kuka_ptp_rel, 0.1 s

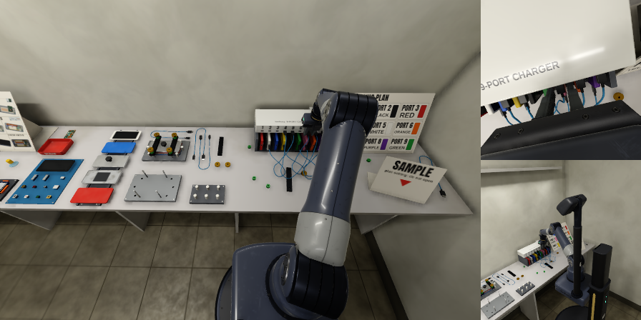R joints 17 63 48 3 58 -18, 688 -186 897, 18 -1 -98, -1 -100 1, 26. Torso joints 523. Base. Head 0 52. Camera 17 153 1541, 61 0 -79, 0 -100 0

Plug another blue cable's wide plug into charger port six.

PTP_REL {A1 0.03, A2 -0.45, A3 0.25, A4 0.00, A5 0.20, A6 -0.02}
